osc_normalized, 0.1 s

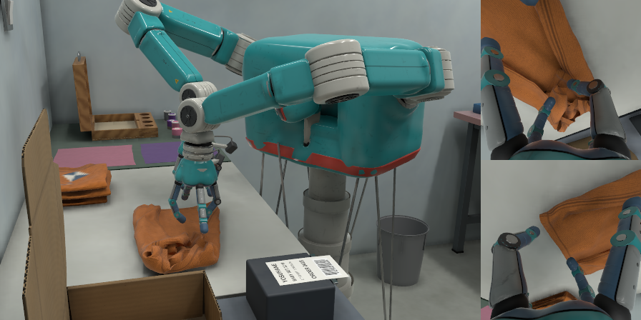R 343 -140 67, 7 -4 -100, 95 -29 7, 58, tips 0 -49 124, 96 0 108, 0 22 123, -95 0 109. L 463 5 63, 9 -3 -100, -88 46 -9, 30, tips 0 22 123, 96 0 109, 0 -22 123, -96 0 109. Base. Camera 1097 796 484, -67 -69 -28, -72 70 0

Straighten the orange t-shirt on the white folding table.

[-0.034, 0.028, -0.024, 0.017, 0.013, 0.034, 0.22, 0.000, 0.016, 0.005, 0.000, 0.000, 0.000, 0.000, 0.000, 0.000, 0.001, 0.000, -0.006, -0.008, 0.003, -0.010, 0.026, 0.010, 0.013, 0.52, 0.000, 0.000, 0.000, 0.000, 0.000, 0.000, 0.000, 0.000, 0.000, 0.000, 0.000, 0.000, 0.000, 0.000, 0.000]
